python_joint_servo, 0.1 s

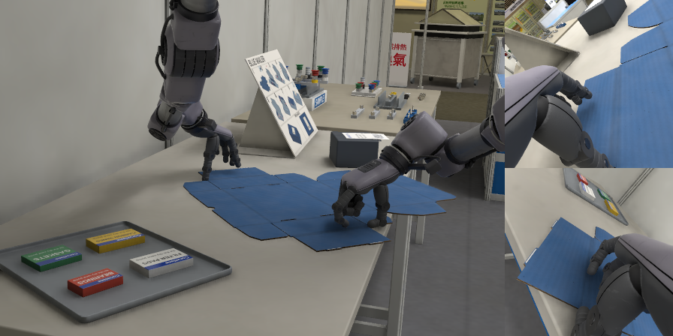R joints -31 6 93 -125 71 69, 153 -85 822, -1 16 -99, -2 99 16, 28, tips 16 17 108, 24 76 109, 5 44 74, -11 40 66, -27 37 60. L joints 28 0 33 -124 45 90, 577 76 841, 9 -12 -99, -58 80 -15, 95, tips 15 9 124, 25 -101 126, 5 -102 125, -16 -102 122, -39 -99 104. Torso joints 616. Base. Camera -978 471 1242, 93 -28 -24, -28 -96 3
right.servo_j([-0.538, 0.101, 1.616, -2.182, 1.246, 1.199])
right.gripper.move(0.028)
right.move_thumb(0.016, 0.017, 0.108)
right.move_index(0.024, 0.076, 0.109)
right.move_middle(0.005, 0.044, 0.074)
right.move_ring(-0.011, 0.040, 0.066)
right.move_little(-0.027, 0.037, 0.060)
left.servo_j([0.492, 0.008, 0.570, -2.168, 0.788, 1.572])
left.gripper.move(0.095)
left.move_thumb(0.015, 0.009, 0.124)
left.move_index(0.025, -0.101, 0.126)
left.move_middle(0.005, -0.102, 0.125)
left.move_ring(-0.016, -0.102, 0.122)
left.move_little(-0.039, -0.099, 0.104)
torso.move(0.616)
base.move(0.000, 0.000, 0.000)

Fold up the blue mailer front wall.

right.servo_j([-0.534, 0.096, 1.609, -2.181, 1.242, 1.194])
right.gripper.move(0.029)
right.move_thumb(0.015, 0.016, 0.109)
right.move_index(0.023, 0.076, 0.109)
left.servo_j([0.451, 0.014, 0.639, -2.182, 0.810, 1.597])
left.gripper.move(0.094)
left.move_thumb(0.015, 0.008, 0.125)
left.move_index(0.026, -0.102, 0.126)
